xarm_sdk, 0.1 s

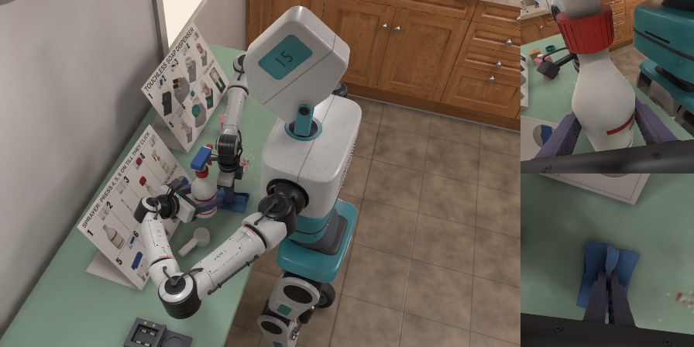R 298 -12 15, -1 0 -100, 18 -98 0, 5. L 315 103 160, -30 -80 -52, -94 35 0, 73. Base. Camera -166 994 1457, 22 -61 -76, -93 -37 3
right.set_servo_cartesian([297.7, -11.8, 15.4, -179.9, 0.6, 10.1])
right.set_gripper_position(36)
left.set_servo_cartesian([315.3, 103.1, 160.1, 179.8, -58.8, -110.3])
left.set_gripper_position(487)
base.move(0.0, 0.0, 0.0)

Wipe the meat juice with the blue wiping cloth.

right.set_servo_cartesian([297.3, -13.3, 28.9, -180.0, 0.7, 10.2])
right.set_gripper_position(0)
left.set_servo_cartesian([315.6, 103.3, 160.9, 179.8, -58.8, -110.3])
left.set_gripper_position(420)
